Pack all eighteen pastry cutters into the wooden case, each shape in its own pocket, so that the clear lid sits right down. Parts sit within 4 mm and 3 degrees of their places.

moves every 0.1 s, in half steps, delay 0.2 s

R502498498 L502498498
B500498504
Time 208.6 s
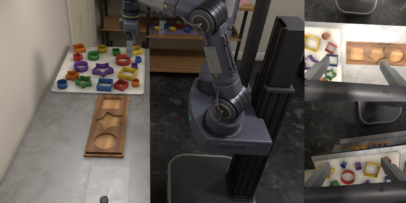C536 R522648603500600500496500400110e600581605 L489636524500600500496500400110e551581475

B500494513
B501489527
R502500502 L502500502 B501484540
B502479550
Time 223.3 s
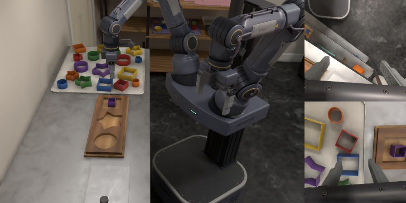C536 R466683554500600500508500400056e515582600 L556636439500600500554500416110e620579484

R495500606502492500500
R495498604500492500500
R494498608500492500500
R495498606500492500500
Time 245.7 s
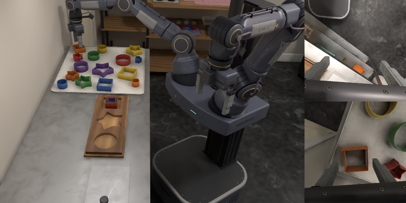C536 R407694649500600500548500413074e480622623 L556636440500600500554500416110e621579484

hold
hold
R502496498
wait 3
R504512498500502500500
R504526498
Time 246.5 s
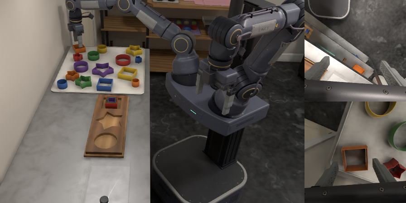C536 R407694649500600500548500412074e480622623 L556636440500600500554500416110e620579484

R502530498
R502524498
R502512498
hold
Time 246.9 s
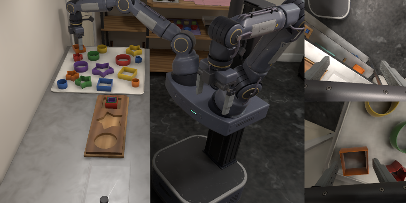C536 R407699648500600500548500412074e479623623 L556636440500600500554500416110e620579484

R502498500
hold
R502498500500500500480
hold
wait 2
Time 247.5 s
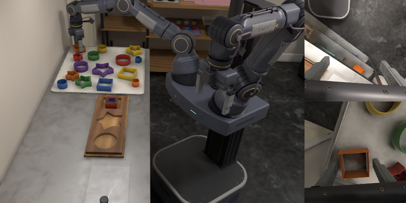C536 R407701648500600500548500412074e479624623 L556636440500600500554500416110e620579484

hold
hold
R502498500500500500494
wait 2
R504480500
R504460498
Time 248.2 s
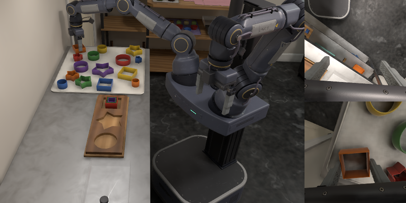C536 R407701648500600500548500412059e479624623 L556636440500600500554500416110e620579484

R505436492500502500500
R509426481
R525434452502504500500
R539452423500506500500
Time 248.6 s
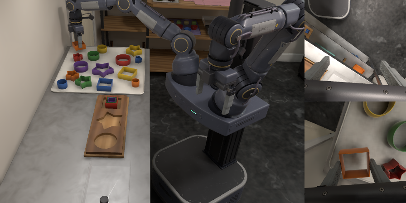C536 R407693648500600500547500412059e480621622 L556636440500600500554500416110e620579484

R547472407500508500500
R549488403500510500500
R549496399500510500500
R549498399498510500500
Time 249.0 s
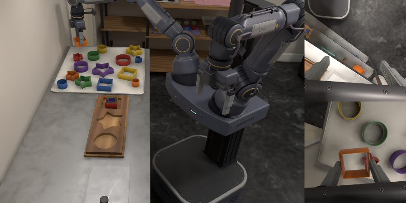C536 R414683633500600500543500410059e489605616 L556636439500600500554500416110e620579484

R549498401498510498500
R549498401500512498500
R549498401500512500500
R547498403500512500500
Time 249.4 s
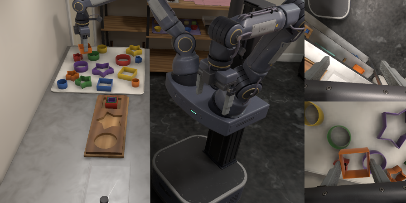C536 R424683612500600500536500407059e497595610 L556636439500600500554500416110e620579484

R549498399498512500500
R549498401498512500500
R549498399500514500500
R549498401500514500500
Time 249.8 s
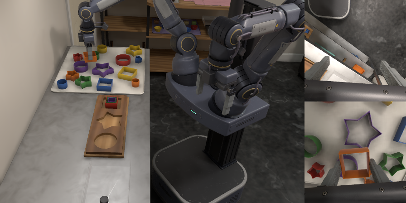C536 R435683590500600500527500404059e503589605 L556636439500600500554500416110e620579484

R549498399498512500500
R547498401498512500500
R549500401500512498500
R549498401500512500500
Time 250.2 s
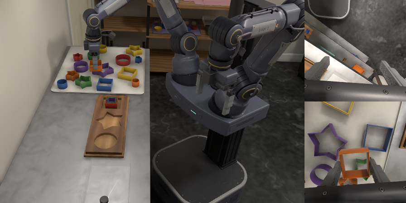C536 R445683568499600500518500402059e507586599 L556636439500600500554500416110e620579484

R549498403500510500500
R547500403498510500500
R547502403498510500500
R547504405498508500500e493508453
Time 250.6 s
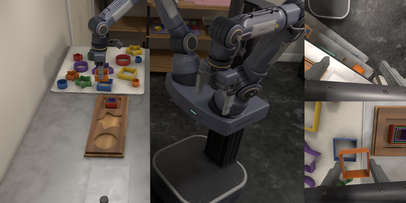C536 R455683547500600501509501400059e508586591 L556636439500600500554500416110e620579484

R542508417500506500500
R535514428500504500500
R523522452498504500500
R514522475
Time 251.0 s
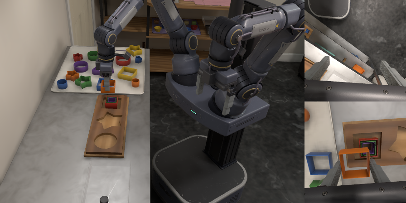C536 R465684527500600501503501400059e507587581 L556636439500600500554500416110e621579484

R507514490
R502504498500500500500
hold
hold
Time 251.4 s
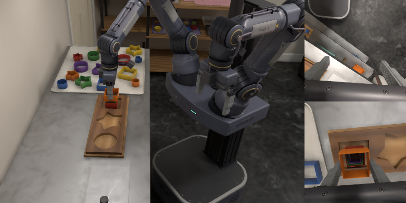C536 R468688519500600500501500400059e506589575 L556636439500600500554500416110e621579484

hold
hold
R502500504
R500500504
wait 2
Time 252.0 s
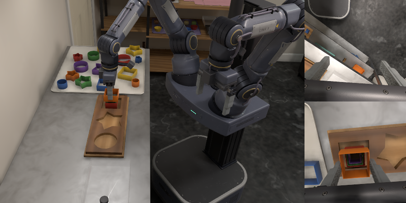C536 R468689519500600500501500400059e506589575 L556636439500600500554500416110e621579484

R502498502
hold
R502502502
R500510502
R500516500
R502518500
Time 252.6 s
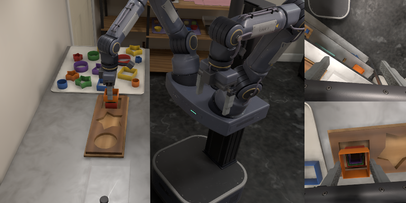C536 R468689520500600500501500400059e506589575 L556636439500600500554500416110e621579484

R502522502
R500526502
R500524502
R502520502
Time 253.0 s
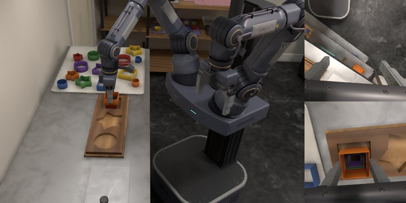C536 R468694519500600500501500400059e504590573 L556636439500600500554500416110e621579484

R502516502
R500512502
R500508502
hold
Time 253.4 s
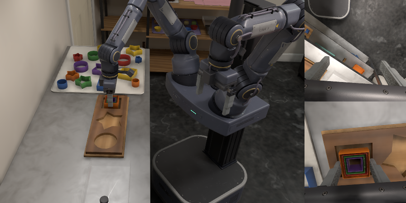C536 R468698519500600500501500400059e503592571 L556636439500600500554500416110e621579484

hold
R500498502
hold
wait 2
R502498500500500500510
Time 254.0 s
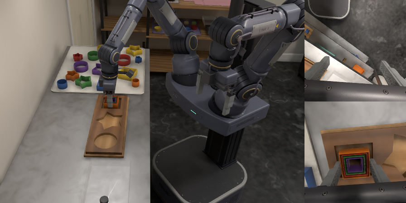C536 R467699520500600500501500400059e502592571 L556636439500600500554500416110e621579484

R502498500500500500509
hold
hold
hold
hold
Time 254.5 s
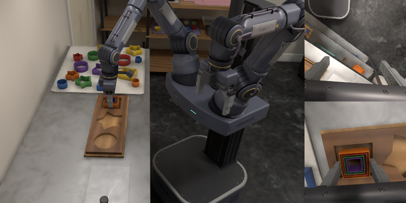C536 R468699519500600500501500400067e502592571 L556636439500600500554500416110e621579484

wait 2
R502486502
R502470504
R499454514
R494446528500502500500
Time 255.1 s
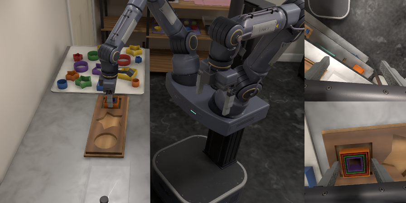C536 R468697519500600500501500400068e503592571 L556636439500600500554500416110e621579484

R484454555
R476468581500502500515
R474484590500504500500
R474494592500504500500
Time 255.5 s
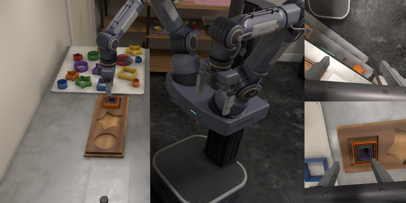C536 R465687528500600500500500400068e506588579 L556636439500600500554500416110e621579484

R474504592500504500500
R474514590500504500500
R479524575
R484532557
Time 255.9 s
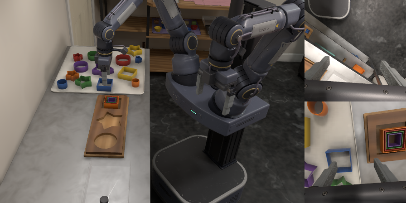C536 R459687548500600500497500400083e508585590 L556636439500600500554500416110e620579484

R492532532500502500500
R499526514
R500514504
hold
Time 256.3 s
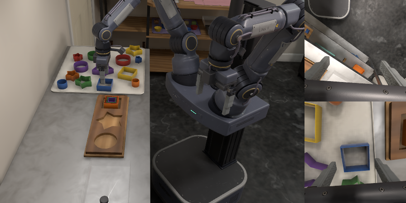C536 R456693558500600499496499400083e507586594 L556636439500600500554500416110e620579484

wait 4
R502500500
hold
hold
hold
R502500498
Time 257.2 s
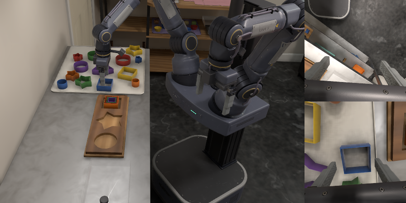C536 R456695558500600500495500400083e506587594 L556636439500600500554500416110e620579484

R502502494
R502504496
R502506500
R502514502
R502522502
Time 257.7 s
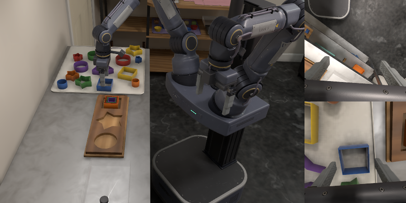C536 R456695557500600500495500400083e505587593 L556636439500600500554500416110e620579484

R502524502
R502520500
R502512500
hold
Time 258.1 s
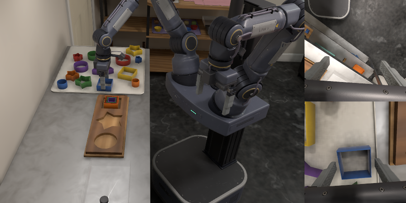C536 R456700557500600500495500400083e503588592 L556636439500600500554500416110e620579484

hold
R500498502502500500480
hold
R502498500500500500500
hold
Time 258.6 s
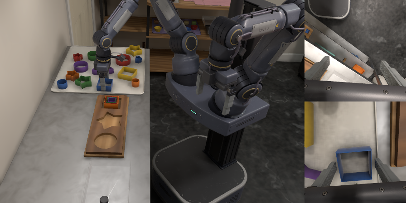C536 R456701557500600500495500400083e502589591 L556636439500600500554500416110e621579484

hold
hold
hold
hold
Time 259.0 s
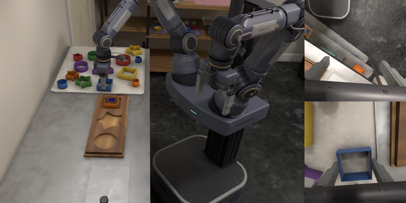C536 R456701557500600500495500400068e502589591 L556636439500600500554500416110e621579484

R500484502500500500494
R500468500
R502450498
R505438492
R512442465500498500500
